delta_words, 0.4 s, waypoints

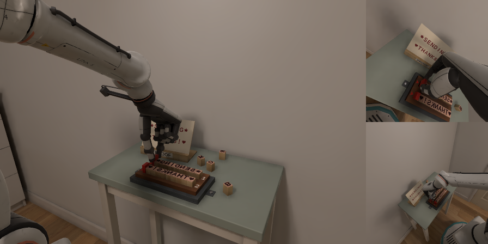R -99 354 697, -4 99 -17, 50 16 85, 6, tips 22 46 176, 23 85 178, 10 64 89, -14 61 79, -32 60 72. Base. Camera 1238, -1 33 94, 100 3 0

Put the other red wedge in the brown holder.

R left 5 down 4 near 6 tipaway 8 tipright 4 close 6t501509497i502490497m500500500r500500500l500500500 B500500500
